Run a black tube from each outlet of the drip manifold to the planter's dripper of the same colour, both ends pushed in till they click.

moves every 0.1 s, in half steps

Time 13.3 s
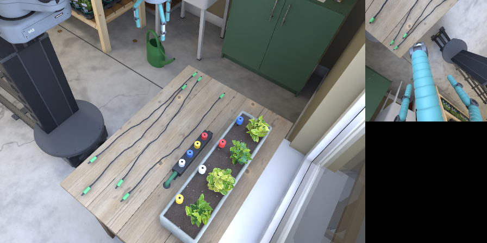C556 R485678481500600500441500419128e430582483

hold
B504500500
B514500500
B528500500
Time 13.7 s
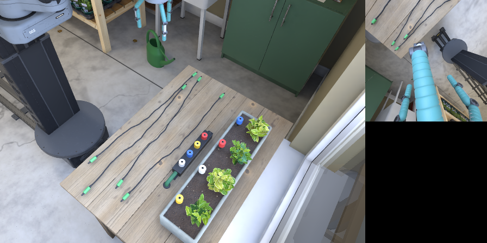C556 R488678479500600500441500419128e432582481

B541500500
B552500499
B558499499
B561499499
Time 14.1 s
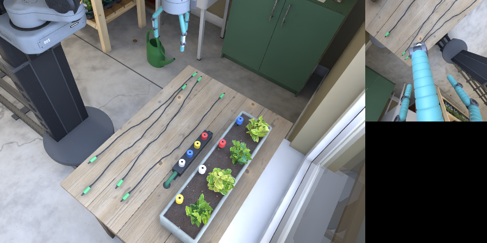C556 R506678465500600500441500419128e448582469

B561500500
B557500500
B550500500
B539500499
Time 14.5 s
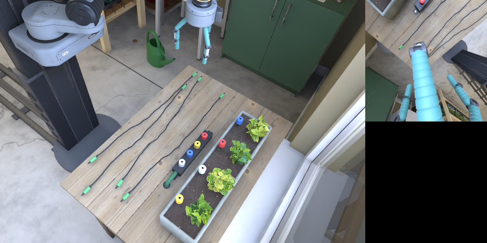C556 R526679450499600500441500419128e468582454

B526500500
B512500500
hold
hold
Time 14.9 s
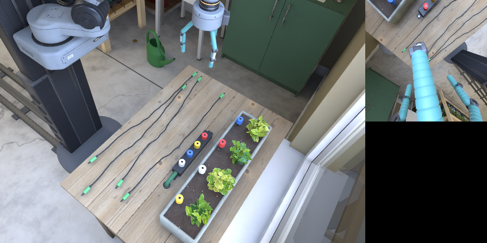C556 R529678447500600500441500419128e474582449

hold
hold
hold
hold
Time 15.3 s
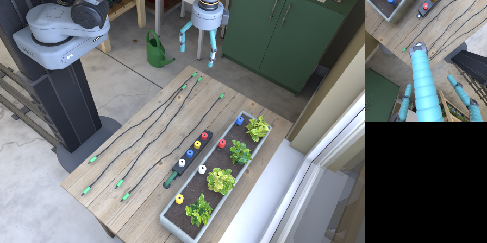C556 R529679447500600500441500419128e474582450

hold
R495504490498492506500
R487510476494484513497
R473522451491474523500
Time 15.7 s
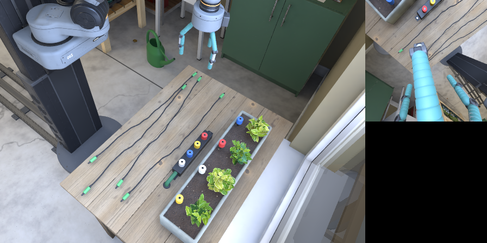C556 R527680444493600497448494415125e476583449

R462532428488468529460
R453540407488468526460
R446544396488472524460
R442546393489474522460
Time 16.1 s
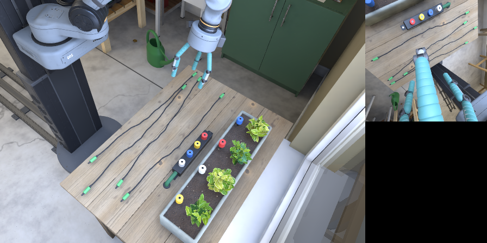C556 R517689423476596484472478407102e482589442

R445548395490476521460
R445548395492478519460
R446548396492480519460
R446548396491480516460
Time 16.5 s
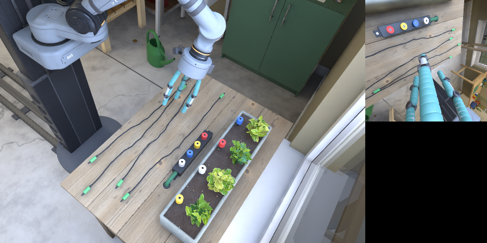C556 R506698403467591475489470405070e485594432

R447548399491480516462
R447548399491480516500
R446552396491480516500
R446554396491480516500
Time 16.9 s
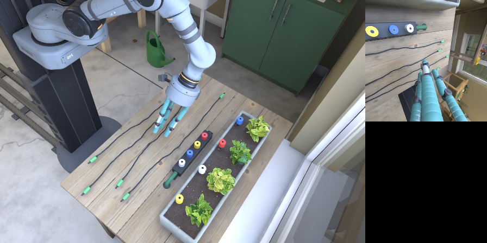C556 R493711378459584464510464407032e487602420

R446554396490478518500
R448554401490476518500
R450556402489476519500
R450560405489472522500
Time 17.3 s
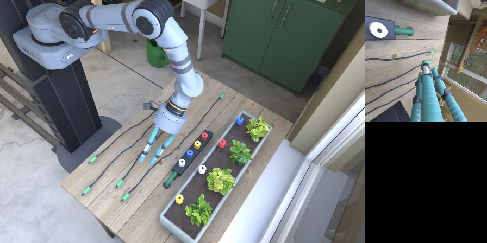C556 R481723356455574451532462413032e488614407

R455562411488470524500
R466550432489474519500
R478534458491482513500
R491516479495490506500
